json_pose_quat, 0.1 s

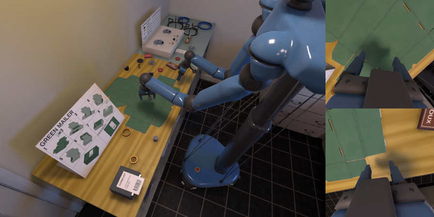R 492 -235 73, 22 0 -98, 0 -100 0, 53. L 618 91 89, 8 -20 -98, -85 -52 4, 82. Base. Camera 208 802 1003, 23 -57 -79, -91 -41 3
{"right": {"position": [0.492, -0.235, 0.073], "rotation": [0.002, 0.994, -0.001, 0.111], "gripper": 0.053}, "left": {"position": [0.618, 0.091, 0.089], "rotation": [0.068, 0.867, -0.486, 0.083], "gripper": 0.082}, "base": [0.000, 0.000, 0.000]}

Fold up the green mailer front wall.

{"right": {"position": [0.472, -0.217, 0.070], "rotation": [-0.003, 0.991, 0.003, 0.134], "gripper": 0.046}, "left": {"position": [0.623, 0.071, 0.071], "rotation": [0.082, 0.809, -0.574, 0.100]}}
